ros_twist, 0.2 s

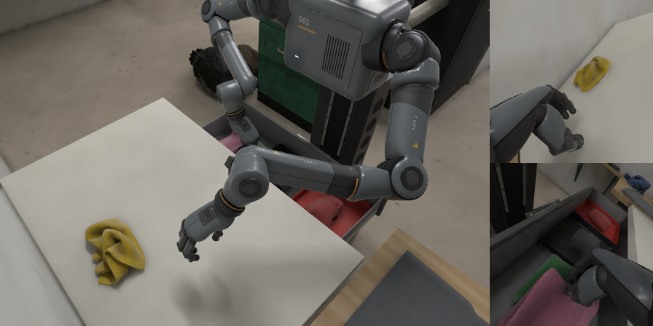R 257 -161 59, -4 -26 -97, -3 97 -26, 2, tips 17 41 122, 24 58 126, 6 60 126, -13 50 121. L 661 125 235, 1 -1 -100, -94 34 -1, 40, tips 17 -18 123, 26 -75 124, 6 -75 124, -15 -76 121. Base. Camera 872 490 953, -46 -49 -74, -73 69 0

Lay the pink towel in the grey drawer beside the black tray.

right_twist: {linear: {x: 0.000, y: 0.009, z: 0.001}, angular: {x: 0.04, y: 0.00, z: 0.00}}
right_gripper: {position: 0.000}
right_thumb: {thumb_x: -0.016, thumb_y: -0.107, thumb_z: 0.057}
right_index: {index_x: 0.005, index_y: 0.069, index_z: 0.031}
right_middle: {middle_x: 0.000, middle_y: 0.034, middle_z: 0.017}
right_ring: {ring_x: 0.001, ring_y: 0.027, ring_z: 0.000}
left_twist: {linear: {x: 0.000, y: 0.000, z: 0.000}, angular: {x: 0.00, y: 0.00, z: 0.00}}
left_gripper: {position: 0.040}
left_thumb: {thumb_x: 0.000, thumb_y: 0.000, thumb_z: 0.000}
left_index: {index_x: 0.000, index_y: 0.000, index_z: 0.000}
left_middle: {middle_x: 0.000, middle_y: 0.000, middle_z: 0.000}
left_ring: {ring_x: 0.000, ring_y: 0.000, ring_z: 0.000}
cmd_vel: {linear: {x: 0.000, y: 0.000}, angular: {z: 0.00}}
